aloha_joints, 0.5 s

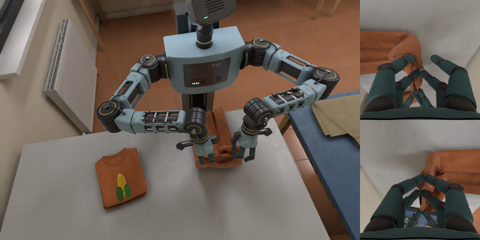R joints 94 38 -81 112 88 -87 -104, 458 -66 969, 21 17 -96, -98 5 -20, 0, tips 19 2 130, 19 17 130, -19 10 132, -19 -6 132. L joints 96 37 -83 111 89 -86 -104, 458 61 969, 20 -16 -96, 98 5 20, 30, tips 18 28 131, 19 -18 131, -19 -8 131, -19 8 131. Torso joints 619. Base. Camera 760 -166 1753, -53 2 -84, 14 99 -6
[1.671, 0.648, -1.441, 1.939, 1.557, -1.502, -1.813, 0.27, 0.018, 0.028, 0.131, 0.019, -0.018, 0.131, -0.019, -0.008, 0.131, -0.019, 0.008, 0.131, 1.640, 0.665, -1.408, 1.949, 1.539, -1.519, -1.823, 0.00, 0.019, 0.002, 0.130, 0.019, 0.017, 0.130, -0.019, 0.010, 0.132, -0.019, -0.006, 0.132, 0.619, 0.000, 0.000, 0.000]

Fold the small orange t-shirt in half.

[1.672, 0.652, -1.440, 1.949, 1.553, -1.502, -1.812, 0.27, 0.018, 0.028, 0.131, 0.019, -0.018, 0.131, -0.019, 0.031, 0.101, -0.019, -0.031, 0.100, 1.642, 0.668, -1.407, 1.958, 1.536, -1.519, -1.819, 0.00, 0.019, 0.025, 0.113, 0.019, -0.020, 0.107, -0.019, -0.033, 0.099, -0.019, 0.034, 0.099, 0.619, 0.000, 0.000, 0.000]
